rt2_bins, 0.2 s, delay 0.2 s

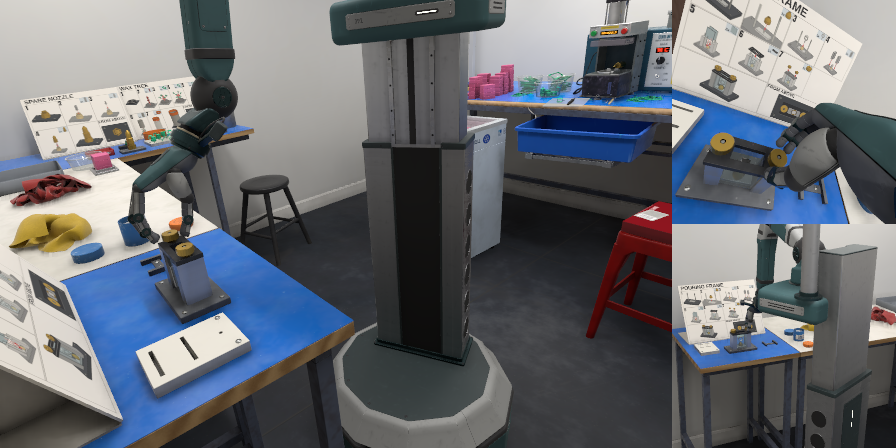R 544 -217 907, 18 15 -97, 72 -69 3, 32, tips 15 23 124, 21 70 125, 4 70 125. Base. Camera 970 345 1164, -80 -46 -39, -46 88 -10

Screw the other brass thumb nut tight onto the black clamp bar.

0 128 129 128 95 148 178 170 128 128 128 128 128 128 128 128 128 128 128 128
